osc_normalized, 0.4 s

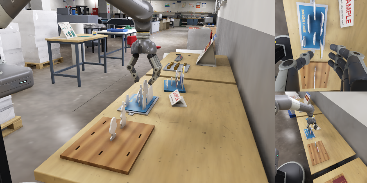R 580 383 161, 6 0 -100, 100 6 6, 48, tips 0 -37 175, 30 36 178, 0 35 178, -30 36 178. Camera 901 -547 439, -34 88 -33, 93 36 2

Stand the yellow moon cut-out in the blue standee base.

[-0.085, -0.003, 0.420, 0.000, 0.000, 0.000, 0.36, 0.000, 0.000, 0.000, 0.000, 0.000, 0.000, 0.000, 0.000, 0.000, 0.000, 0.000, 0.000]
